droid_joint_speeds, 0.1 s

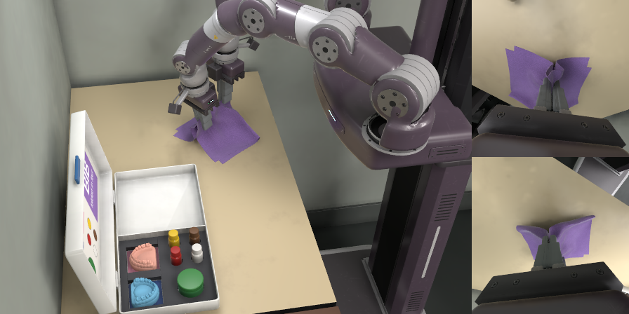R joints 11 18 49 105 -1 8 -48, 340 -247 93, 1 0 -100, -60 80 0, 2. L joints -43 68 8 64 16 44 -113, 402 -189 59, -15 -11 -98, 59 -81 0, 6. Torso joints 753. Base. Camera 530 1082 1088, -12 -73 -67, -99 16 0

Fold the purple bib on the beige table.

[-0.01, -0.13, -0.08, 0.07, 0.01, 0.14, -0.01, 1.00, 0.00, -0.18, 0.00, 0.11, -0.02, 0.07, 0.03, 1.00, 0.000, 0.000, 0.000, 0.00]
